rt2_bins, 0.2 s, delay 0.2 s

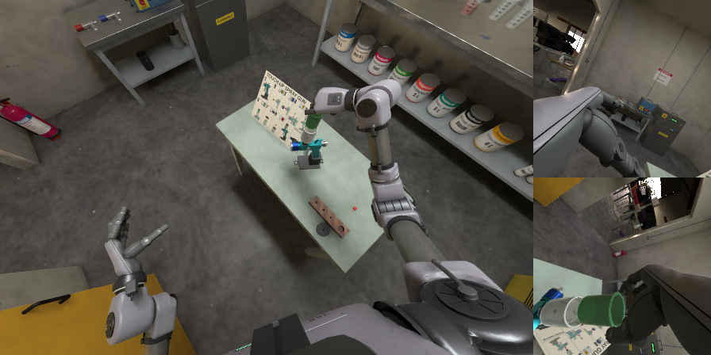R 598 -335 438, 56 -11 -82, 30 95 8, 36, tips 15 11 124, 24 80 125, 5 44 67, -12 42 59, -27 39 54. L 383 286 451, 78 -52 -36, -61 -77 -22, 96, tips 15 12 123, 26 -105 124, 5 -106 125, -16 -106 122, -40 -102 103. Base. Head -18 69. Camera 213 -17 958, 34 -11 -93, -31 -95 0

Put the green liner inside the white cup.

0 128 128 127 128 128 128 198 128 128 128 128 128 128 128 128 128 128 128 128 128 128 128 128 128 128 128 128 128 0 128 128 128 128 128 128 128 128 128 128 128 128 128 128 128 128 128 128 128 128
